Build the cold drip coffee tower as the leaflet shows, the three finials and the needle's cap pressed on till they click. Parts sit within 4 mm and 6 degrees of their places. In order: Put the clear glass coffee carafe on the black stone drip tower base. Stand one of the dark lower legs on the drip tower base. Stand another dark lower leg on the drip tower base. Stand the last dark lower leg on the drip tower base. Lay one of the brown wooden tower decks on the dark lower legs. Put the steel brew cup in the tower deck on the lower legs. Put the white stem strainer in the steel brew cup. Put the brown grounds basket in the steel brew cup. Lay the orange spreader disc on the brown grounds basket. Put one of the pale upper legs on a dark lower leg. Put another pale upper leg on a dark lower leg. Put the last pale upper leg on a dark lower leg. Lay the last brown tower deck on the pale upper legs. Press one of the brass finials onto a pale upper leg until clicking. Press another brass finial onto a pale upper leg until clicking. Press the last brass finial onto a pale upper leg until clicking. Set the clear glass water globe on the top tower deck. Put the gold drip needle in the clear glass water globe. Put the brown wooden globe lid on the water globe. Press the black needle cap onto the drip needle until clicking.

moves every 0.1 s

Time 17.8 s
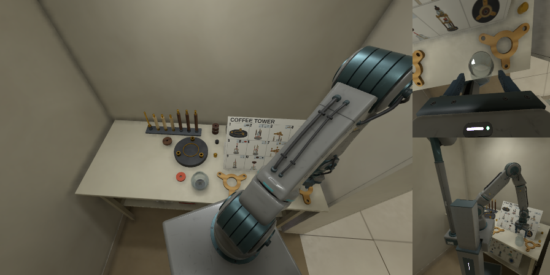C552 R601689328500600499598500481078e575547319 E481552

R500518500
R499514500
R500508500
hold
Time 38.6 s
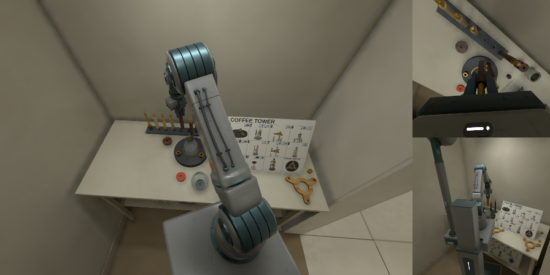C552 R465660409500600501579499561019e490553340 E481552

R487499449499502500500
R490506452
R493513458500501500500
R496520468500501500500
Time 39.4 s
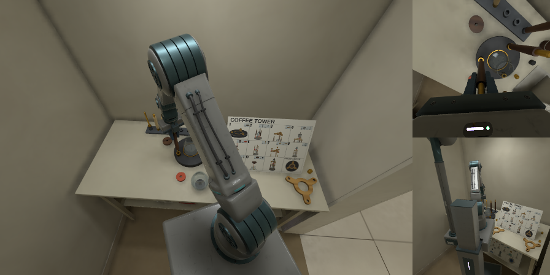C552 R460671382500600500582500558019e485547330 E481552

R500508499
hold
hold
hold
R500502500
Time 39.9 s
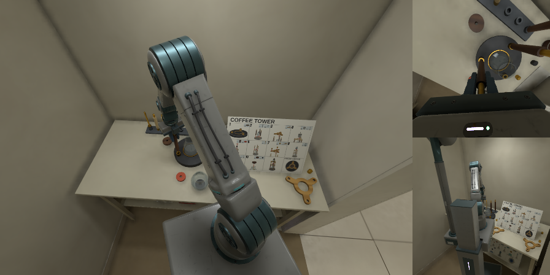C552 R460673382500600500582500558019e484548331 E481552

R500504500
R500506500
R500507501
R500507500
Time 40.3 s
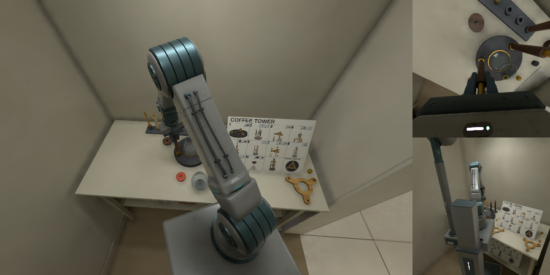C552 R460675382500600500582500558019e484549331 E481552

R500506500
R500506500
R500506500
R500506500
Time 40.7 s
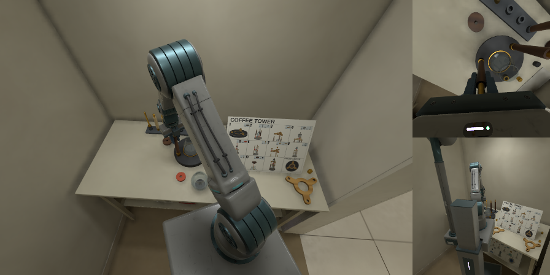C552 R460677382500600500582500558019e483550333 E481552

R500506500
R500506500
R500507500
R500507500
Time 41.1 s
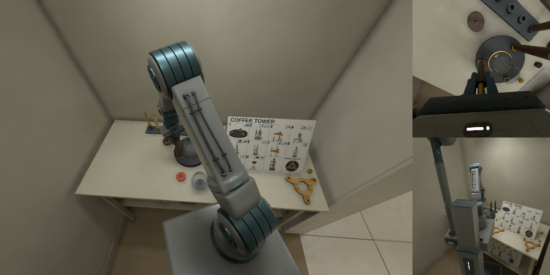C552 R460679382500600500582500558019e483551334 E481552

R500506500
R500504500
R500501500
hold
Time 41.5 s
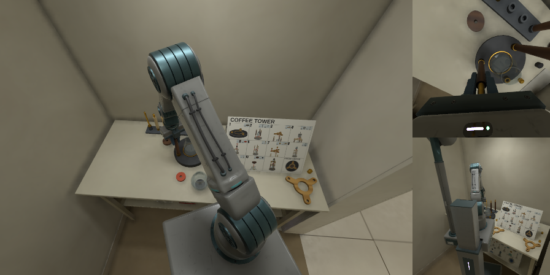C552 R460680382500600500582500558019e483552334 E481552

hold
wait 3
R500501500500500500517
hold
hold
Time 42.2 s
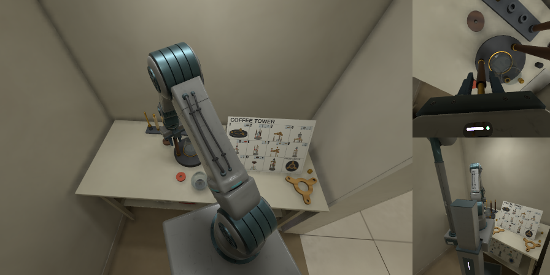C552 R460680382500600500581500558036e483552334 E481552

hold
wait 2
R501489500
R501475500
R501461500
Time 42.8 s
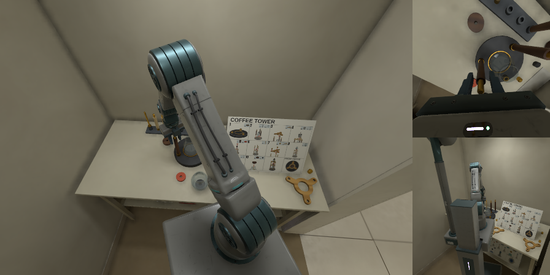C552 R460675382500600500582500558036e484549332 E481552

R501456501
R502458505
R505464511500501500500
R510470522
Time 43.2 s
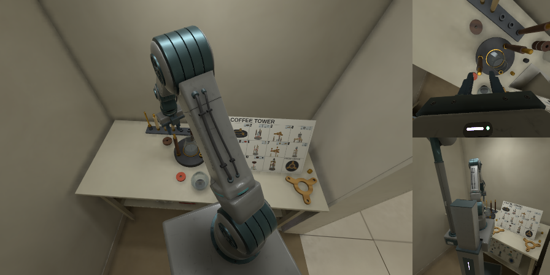C552 R461660383500600500582500558036e489541325 E481552

R515475531500502499500
R520483540500503499500
R523490546500503500500
R526497549500503500500
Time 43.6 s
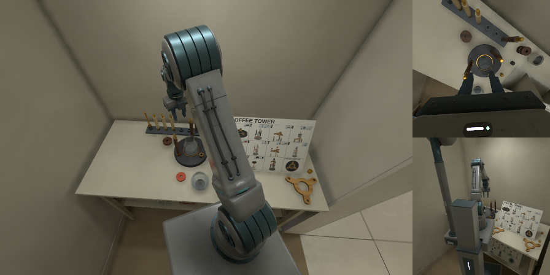C552 R469649400501600500584499555036e493543330 E481552

R527504549500504500500
R527511548500504500500
R525517545500503500500
R521521537500502500500
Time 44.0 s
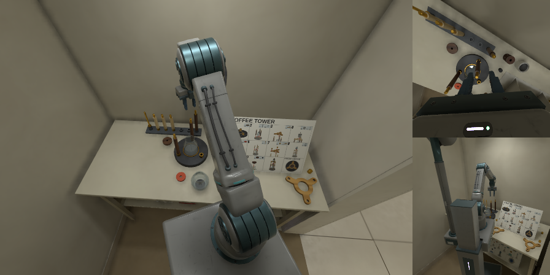C552 R480653420501600500586500550036e496554344 E481552

R516523528501502500500
R510522517
R505519509
R501511504500500500500
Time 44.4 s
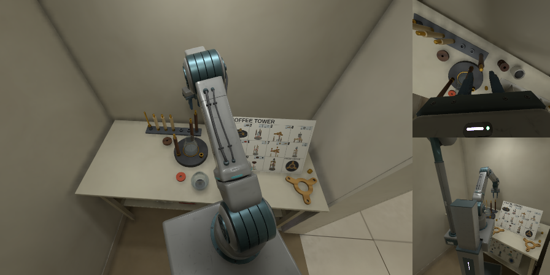C552 R484661428501600500587499549036e498563351 E481552

R500505501
hold
hold
R499511500
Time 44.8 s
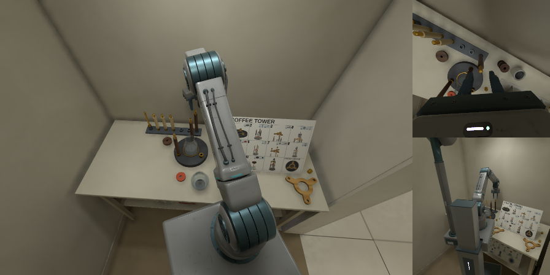C552 R485662428501600500587499549036e498564352 E481552

R499523500
R499534500
R500538500
R500535499
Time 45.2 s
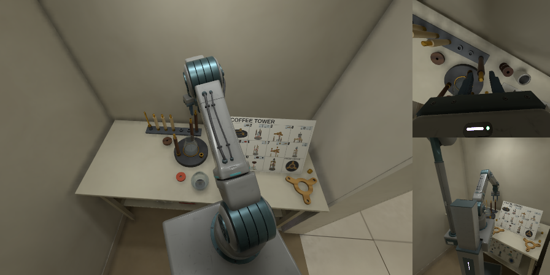C552 R484674428501600500587499549036e497570355 E481552

R500529500
R500521500
R500516500
R500508500
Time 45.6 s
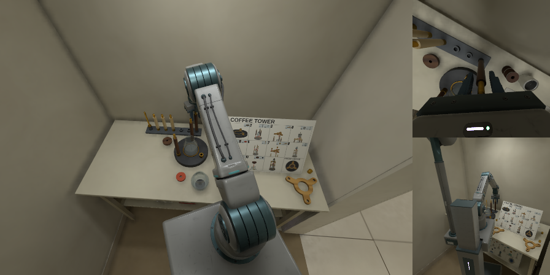C552 R484684428501600500587499549036e497575357 E481552

hold
R500501500
hold
R500501500500500500464
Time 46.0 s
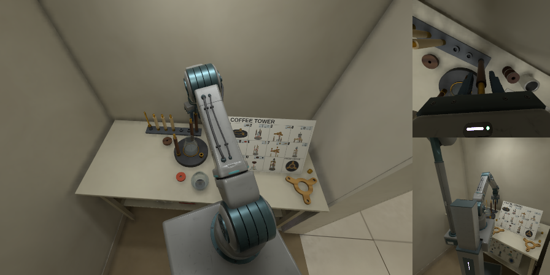C552 R484684428501600500587499549035e496575358 E481552

hold
hold
hold
R500499500
R500490500
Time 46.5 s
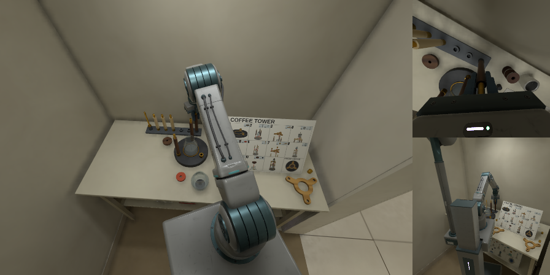C552 R484684428501600500587499549019e497575357 E481552

R500478500
R501465499501501500500
R502457496
R504453490500501500500
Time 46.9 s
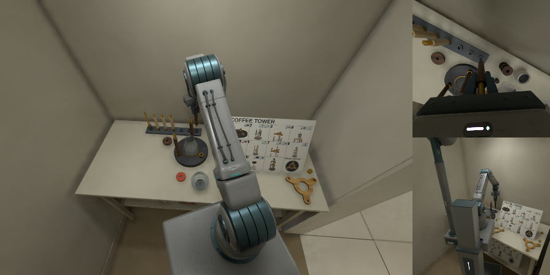C552 R485668427501600501588499548019e498567353 E481552

R506455484e503465477
R509462476499501500500e504464473
R511470469e506463471
R512479463500502500500e508465470
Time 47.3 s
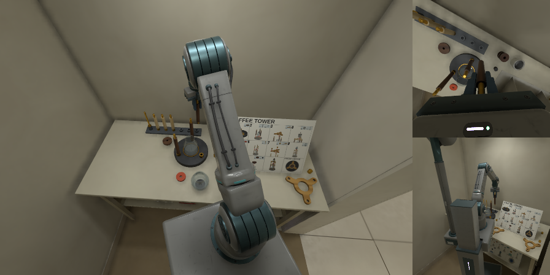C552 R489653417501600501588499547019e500552343 E481552

R511486460e507468469
R508496458499501500500e506473471
R506504456499501500500e504477474
R506512453
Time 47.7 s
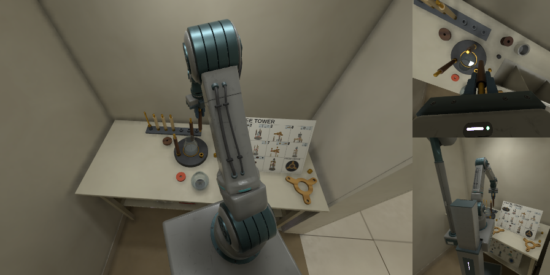C552 R492651401500600500589500545019e502541331 E481552

R505517452500502500500
R503524456
R501530464
R499534476499501500500
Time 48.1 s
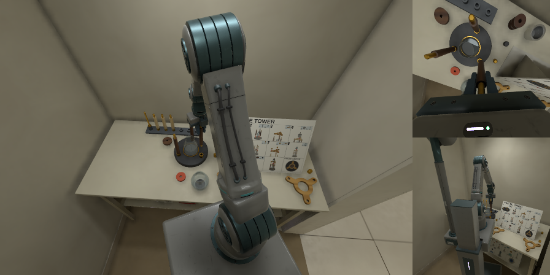C552 R493662382500600501590499543019e502536325 E481552

R499533485
R500528493
R500521497
R500511499
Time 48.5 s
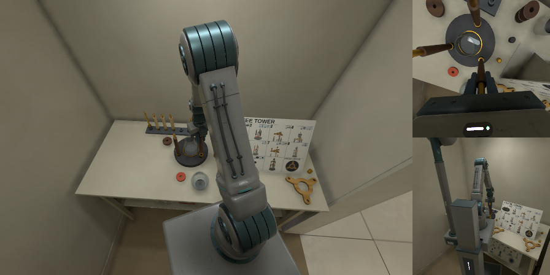C552 R493673379500600500590500543019e500541331 E481552

R500504500
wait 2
R500501500
R500503500
R500505500
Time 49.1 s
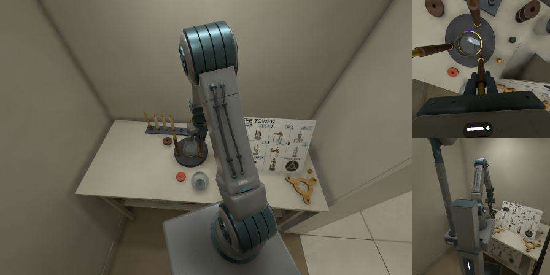C552 R493673379500600500590500543019e500541331 E481552

R500506500
R500506500
R500507500
R500507500
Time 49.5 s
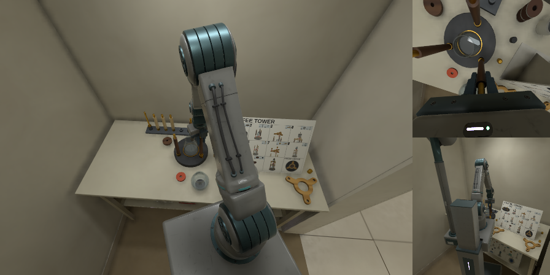C552 R493675379500600500590500543019e500543333 E481552

R500506500
R500506500
R500506500
R500506500
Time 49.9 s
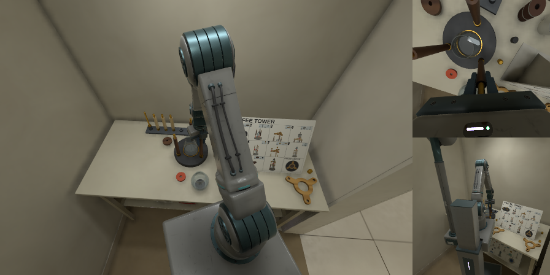C552 R493677379500600500590500543019e499544335 E481552

R500506500
R500506500
R500506500
R500506500
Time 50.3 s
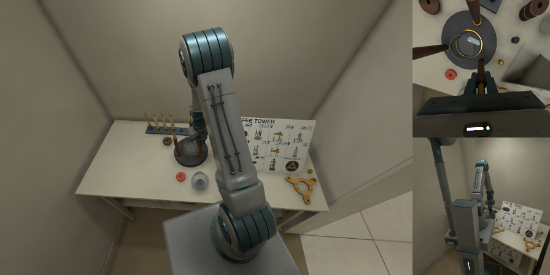C552 R493680379500600500590500543019e499545336 E481552

hold
R500501500
hold
hold
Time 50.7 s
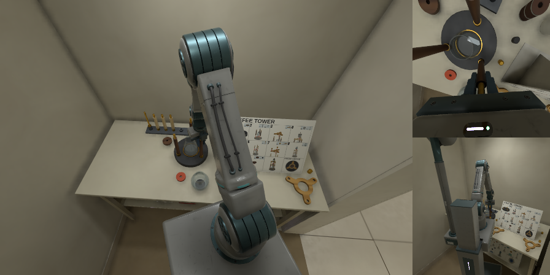C552 R493680379500600500590500543019e499546336 E481552

hold
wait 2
R500501500500500500540
R500501500500500500540
R500501500500500500540
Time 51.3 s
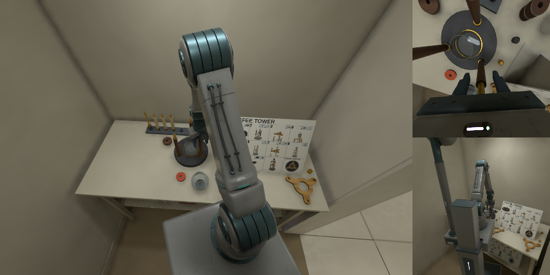C552 R493680379500600500590500543059e499546336 E481552

R500501500500500500540
R500501500500500500540
R500501500500500500520
hold
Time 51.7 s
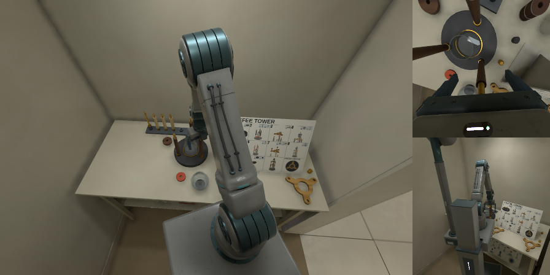C552 R493680379500600500590500543110e499546336 E481552

hold
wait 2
R501490500
R501477500
R500465499
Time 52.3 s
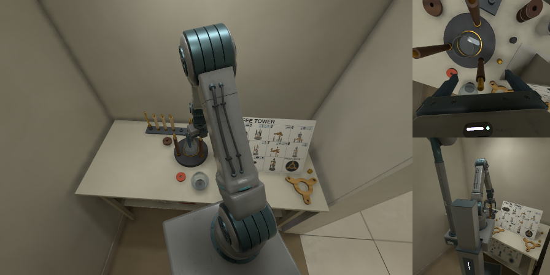C552 R493674379500600500590500543110e500543333 E481552

R500462499
R503470498
R507482495500501500500
R515489487499504500500
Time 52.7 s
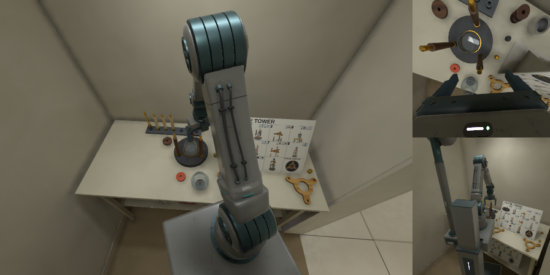C552 R495662377500600500591500542110e503536324 E481552

R523492481498507499500
R530499474497509499500
R533509472496510499500
R533520471495512499500
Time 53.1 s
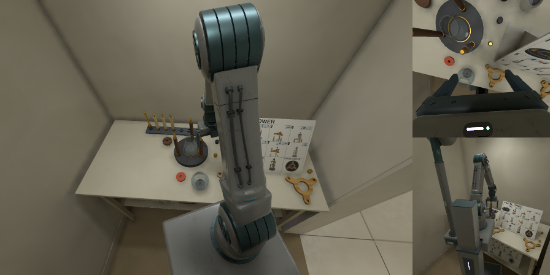C552 R507663367501600496596500529110e507532320 E481552

R532529471495514499500
R531535472495515499500
R529538473495515499500
R527539474495515499500
